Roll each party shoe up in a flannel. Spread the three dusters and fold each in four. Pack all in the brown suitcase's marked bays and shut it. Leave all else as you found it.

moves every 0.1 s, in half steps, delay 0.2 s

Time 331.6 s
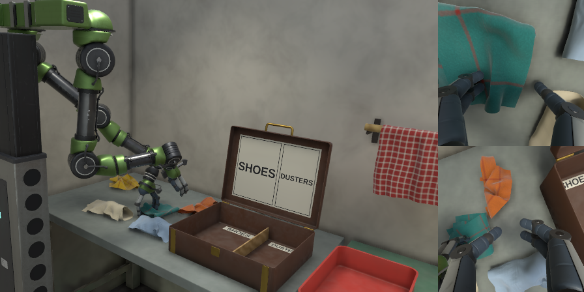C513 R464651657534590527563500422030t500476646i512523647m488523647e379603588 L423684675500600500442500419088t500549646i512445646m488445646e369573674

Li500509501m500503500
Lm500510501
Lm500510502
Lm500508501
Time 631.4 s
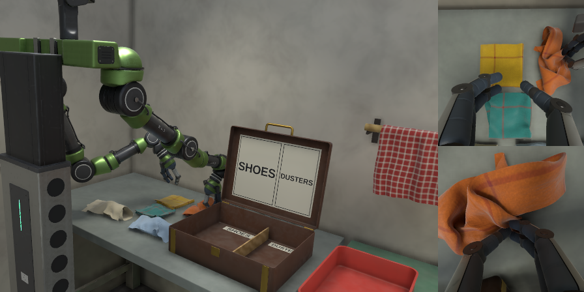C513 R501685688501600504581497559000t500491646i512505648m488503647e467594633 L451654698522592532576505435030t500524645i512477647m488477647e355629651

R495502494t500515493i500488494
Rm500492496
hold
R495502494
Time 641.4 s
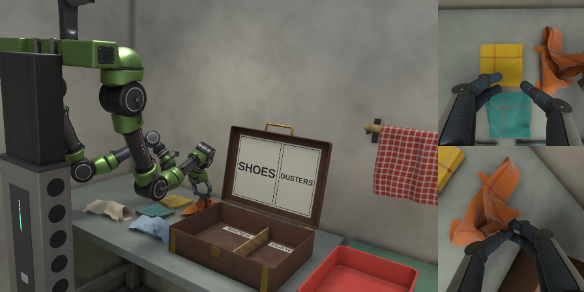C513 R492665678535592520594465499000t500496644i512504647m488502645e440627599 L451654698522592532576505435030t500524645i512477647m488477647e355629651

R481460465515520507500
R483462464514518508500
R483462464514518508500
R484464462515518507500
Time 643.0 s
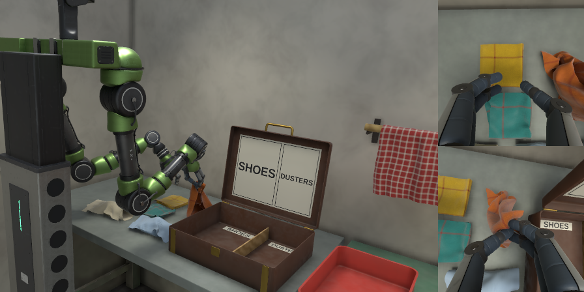C513 R483644659531589533589485456000t500496644i512504647m488502645e428633579 L451654698522592532576505435030t500524645i512477647m488477647e355629651

hold
hold
hold
L499500492498500499500
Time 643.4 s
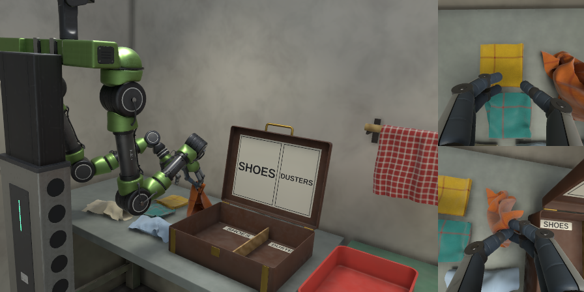C513 R483644659531589533589485456000t500496644i512504647m488502645e427633579 L451654698522592533576505435030t500524645i512477647m488477647e355629651

L500504480494500498500
L501506466490498497500
L503510454488498496500
L503510447488498496500
L503512444486498495500
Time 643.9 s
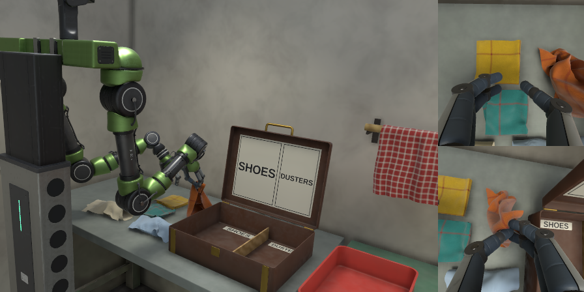C513 R483644659531589533589485456000t500496644i512504647m488502645e427633579 L452655695523593529576502435030t500524645i512477647m488477647e354630650

L503510447486496495500
L503512447485496496500
L503512447485498496500
L504510445486498495500
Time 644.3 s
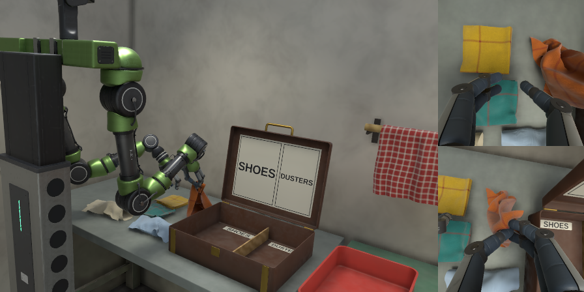C513 R483644659531589533589485456000t500496644i512504647m488502645e427633579 L453657685525594522577495437030t500524645i512477647m488477647e352631647

L503510444485498493500
L502512446486498495500
L502512446485498496500
L503512447485498496500
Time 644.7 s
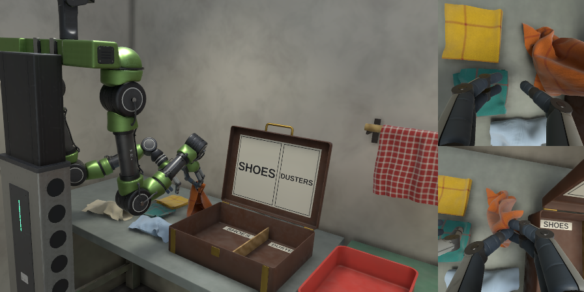C513 R483644659531589533589485456000t500496644i512504647m488502645e427633579 L454659676527595515578487439030t500524645i512477647m488477647e349631645

L503512447484496495500
L503512447486498495500
L503510454488498496500
L501506466491498495500
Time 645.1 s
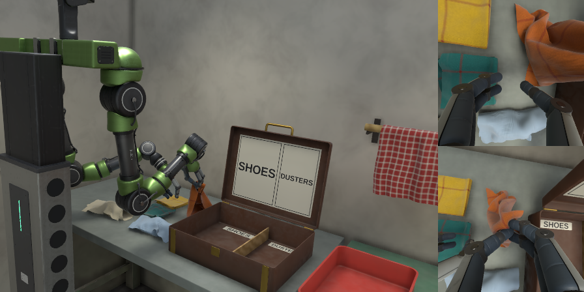C513 R483644659531589533589485456000t500496644i512504647m488502645e427633579 L455661666529595506578480441030t500524645i512477647m488477647e347632643

L500504480
hold
hold
hold
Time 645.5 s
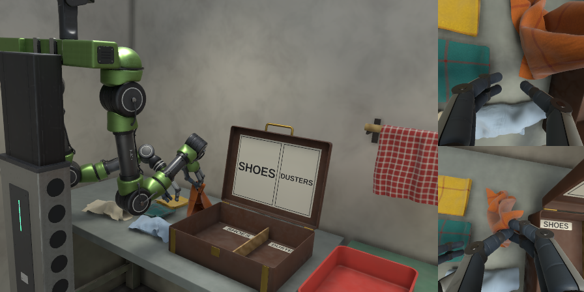C513 R483644659531589533589485456000t500496644i512504647m488502645e427633579 L455663661531595502579475443030t500524645i512477647m488477647e344633641

L502504497499502502500t500496500i500505500m500505500
L509510495496504502500t500489500i500511500m500511500
L518518493493506502500t500497499i500504499m500503499
L523526493490508503500t500498500i500503500m500503500
L527530491489508504500t500499500i500502500m500501500
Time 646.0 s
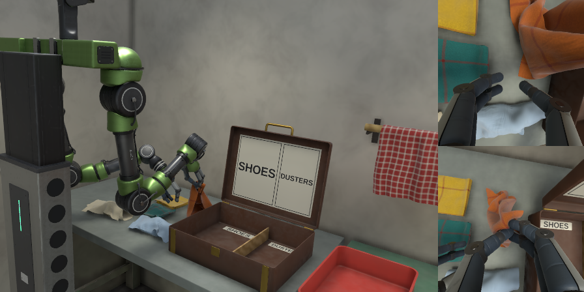C513 R483644659531589533589485456000t500496644i512504647m488502645e427633579 L456663660531595501578475443023t500521645i512481647m488481647e345632642

L529530489488508506500t500493499i500506499m500506499
L527530488488508506500t500498500i500503500m500503500
L527530488489510504500
L527532491489510504500t500496499i500504499m500504499
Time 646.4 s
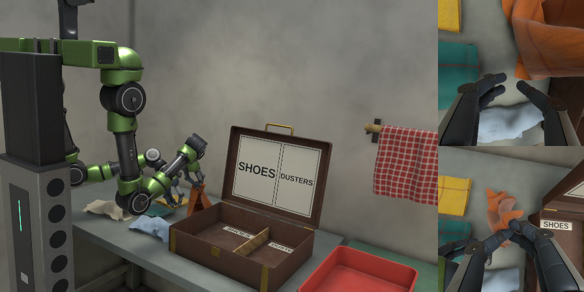C513 R483644659531589533589485456000t500496644i512504647m488502645e427633579 L461668659528596494576474441015t500517645i512485647m488485647e351631644

L529532489489508504500t500498501i500501500m500502500
L527532488490506503500t500497499i500503499m500503499
L524532486494504501500t500500501i500499501m500500501
L522534484
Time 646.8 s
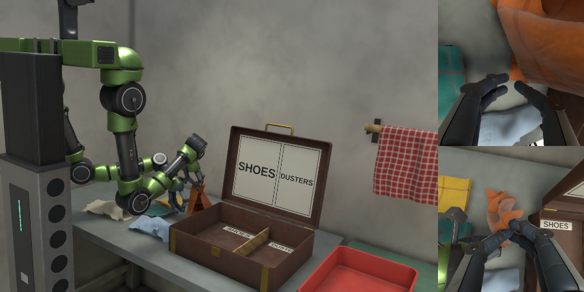C513 R483644659531589533589485456000t500496644i512504647m488502645e427633579 L466674657525596486574472439007t500513645i512489646m488488646e358629646

L521532483
L517528485
L511522489
hold
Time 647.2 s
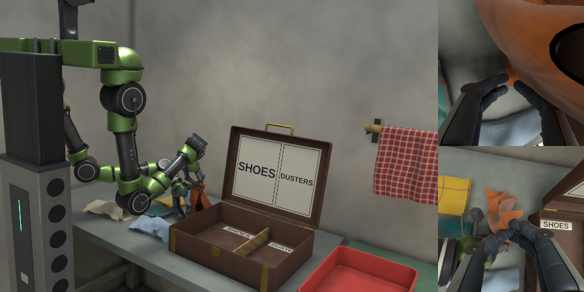C513 R483644659531589533589485456000t500496644i512504647m488502645e427633579 L470680654524596483573471438008t500513645i512488647m488488647e362628647

L502504497
hold
hold
hold
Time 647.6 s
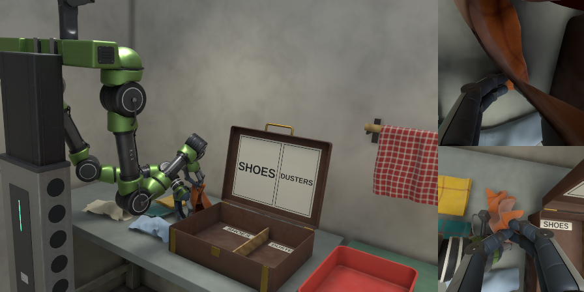C513 R483644659531589533589485456000t500496644i512504647m488502645e427633579 L472683653524596483573471438008t500513646i512488647m488488647e364627647

L490496503500502497500
L482494507501506496500
L473490512503510492500
L468484516505512486500
L466484514509518482500
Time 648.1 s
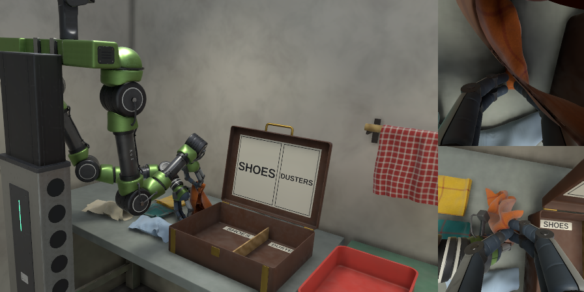C513 R483644659531589533589485456000t500496644i512504647m488502645e427633579 L471683653525595483572470437008t500513646i512488647m488488647e363627647

L467482510510524477500
L472482506511528476500
L476484504512528474500
L479486504512528474500
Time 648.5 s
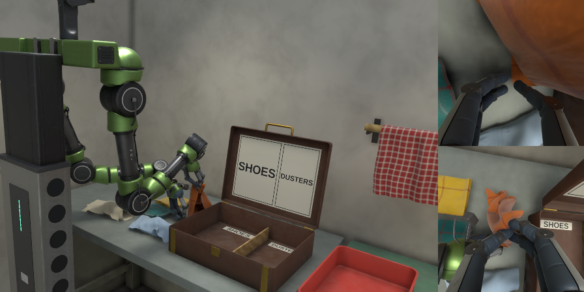C513 R483644659531589533589485456000t500496644i512504647m488502645e427633579 L466680656532593484562467429008t500513646i512488647m488488647e357630646

L480486503512530474500
L480484503512530474500
L482484504512528474500
L485486503509524479500
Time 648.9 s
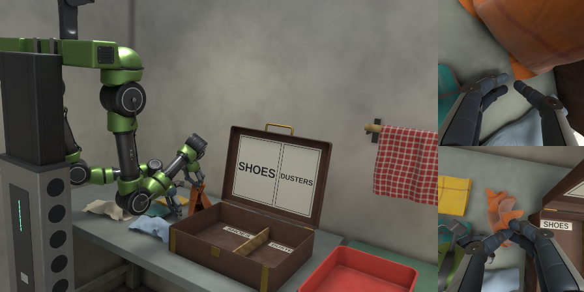C513 R483644659531589533589485456000t500496644i512504647m488502645e427633579 L463678656544589484543464417008t500513646i512488647m488488647e352631646

L489490501508518483500
L492494501
hold
L497498498501502498500
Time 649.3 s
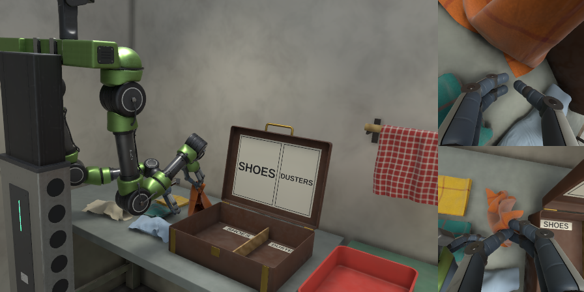C513 R483644659531589533589485456000t500496644i512504647m488502645e427633579 L460675657553583482525465410008t500513646i512488647m488488647e349632645

L498498499
hold
hold
L502502497
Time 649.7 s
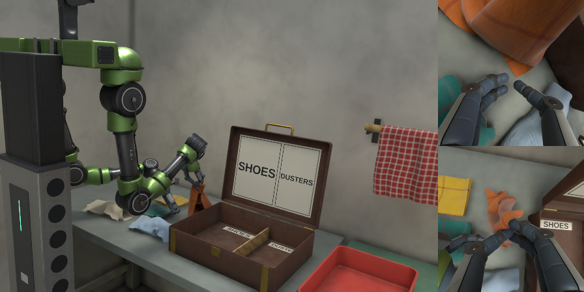C513 R483644659531589533589485456000t500496644i512504647m488502645e427633579 L460675657554582482523466409008t500513646i512488647m488488647e348632645

L509504492
L517508488
L524510486
L526512482
L527512481
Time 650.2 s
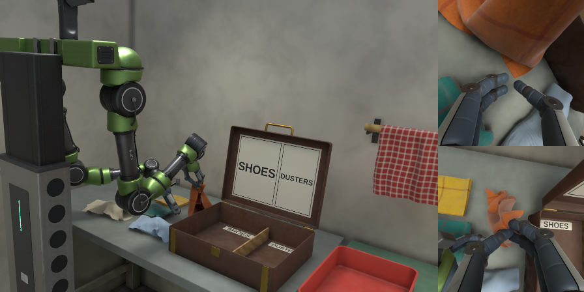C513 R483644659531589533589485456000t500496644i512504647m488502645e427633579 L462676656554582482523466409008t500513646i512488647m488488647e349631645

L527512481
L528510484
L526512482
L526510482
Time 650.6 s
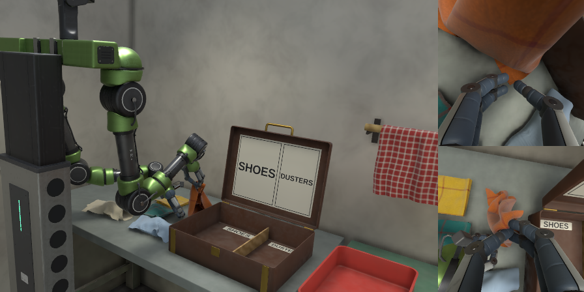C513 R483644659531589533589485456000t500496644i512504647m488502645e427633579 L467678653554582482523466409008t500513646i512488647m488488647e353630646

L522510484
L517508488
hold
hold
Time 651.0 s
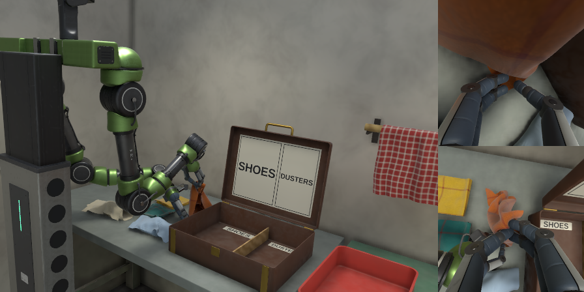C513 R483644659531589533589485456000t500496644i512504647m488502645e427633579 L471680650554582482523466409008t500513646i512488647m488488647e357629646

hold
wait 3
L498500499
L498504499
L498508499
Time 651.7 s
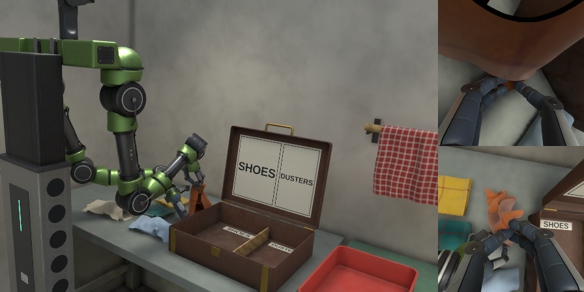C513 R483644659531589533589485456000t500496644i512504647m488502645e427633579 L473681650554582482523466409008t500513646i512488647m488488647e358629646

L498512499
L498512499
L497510500
hold
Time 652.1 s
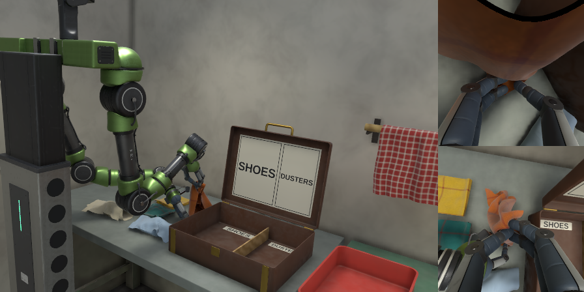C513 R483644659531589533589485456000t500496644i512504647m488502645e427633579 L473683650554582482523466409008t500513646i512488647m488488647e358629647

Lm500498500
hold
hold
Lm500496501
hold
L497502498
Lm500495502
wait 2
R500502497 L494504501m500494503
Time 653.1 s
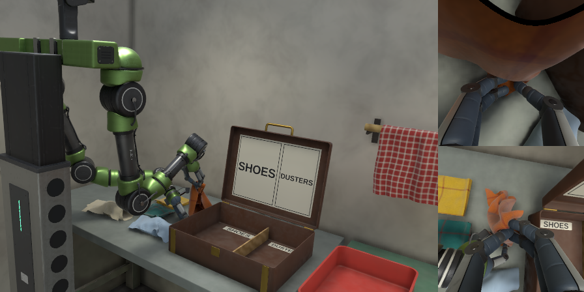C513 R483644659531589533589485456000t500496644i512504647m488502645e427633579 L473684650554582482523466409007t500513646i512488647m488490645e359629647

R499504494 L489504504
R500508490500502500500 L481504505
R500508487499504502500 L474504508m500492503
R501510486 L471504508
R501510486499504502500 L470504510m500491504
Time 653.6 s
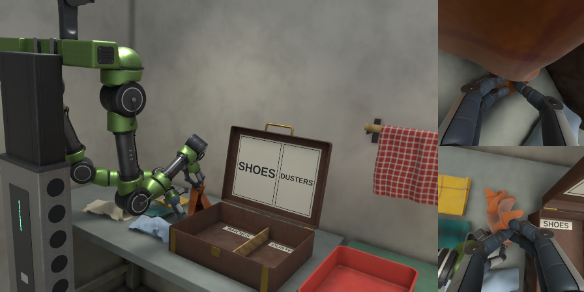C513 R483645658531589533589485456000t500496644i512504647m488502645e427633579 L471684650554582482523466409007t500513646i512488647m488491645e358629647

R501512486 L470504510m500490504
R501512486497504500500 L470504510
R501512486 L470504510m500489504
R501512486497504500500 L469504507m500489504
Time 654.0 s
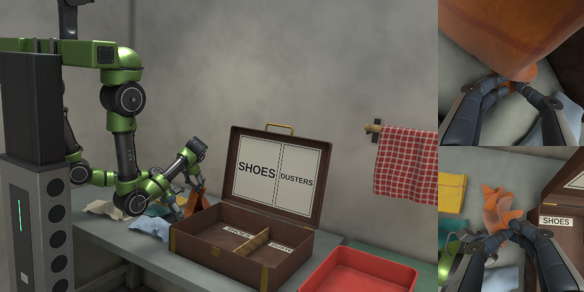C513 R484647655531590532588486454000t500496644i512505647m488502645e426633577 L467684652554582482523465409007t500513646i512488647m488491646e354630646

R501512486 L470506510m500488504
R499510484499504502500 L470506510
R501510486 L470506510m500487504
R501510486500504500500 L469506507
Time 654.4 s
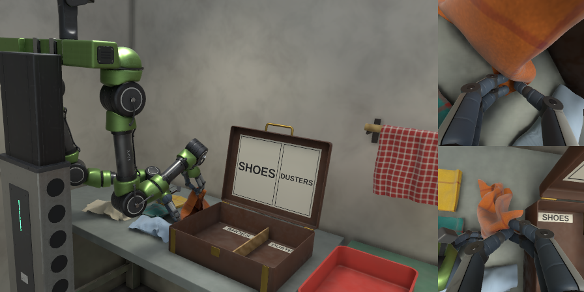C513 R484649653532590530587485453000t500496644i512505647m488502645e424634576 L462683654554582482523466409007t500513646i512488647m488490646e350631645

R501512486498504499500 L470506510
R501512486497504500500 L470506510m500486504
R501512486 L468506508
R501512486499502502500 L471506508
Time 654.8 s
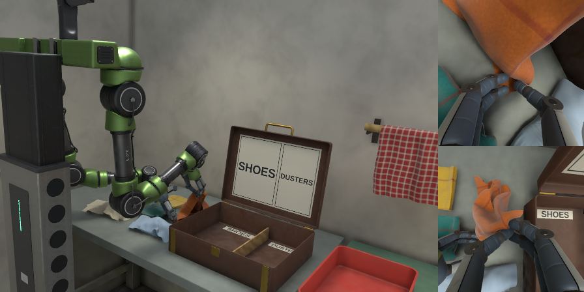C513 R485651650532590528586485451000t500496644i512505647m488502645e423634574 L458683655554582482523465409007t500513646i512488647m488490646e347632644

R501510486499502502500 L474506508m500486504
R501506488 L478506506
R499502494500502500500 Lm500486504
Lm500486504
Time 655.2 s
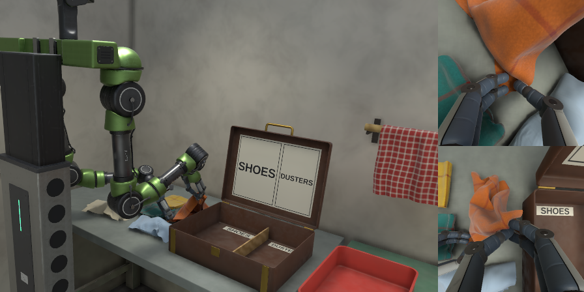C513 R485654648531591527585486450000t500496644i512505647m488502645e422634573 L454683657554582482523465409008t500513646i512488647m488489646e344633643

R498500499
Lm500486504
hold
Lm500485504
R500496497
R501496496
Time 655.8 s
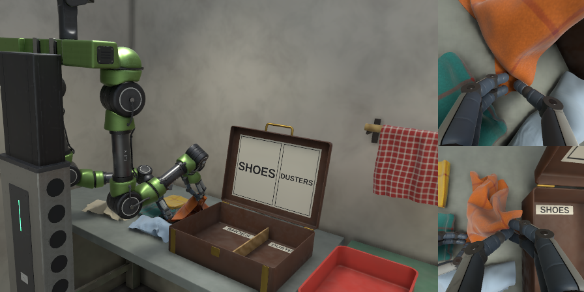C513 R485654647532591527585486449000t500496644i512505647m488502645e421634573 L453683657554582482523466409008t500513646i512488647m488489646e343633643

R502494494500502500500
R505492494
R506490492498502499500
R507490491
